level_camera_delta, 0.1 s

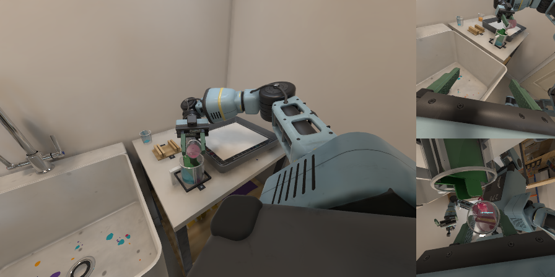R -45 255 346, 11 30 -95, 99 0 11, 49. L -307 240 4, 34 50 80, 92 -1 -39, 110. Base. Head -58 32. Camera 405, 0 52 85, 100 0 0

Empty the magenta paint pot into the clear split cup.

R501503494514500502497 L500500500 E501500
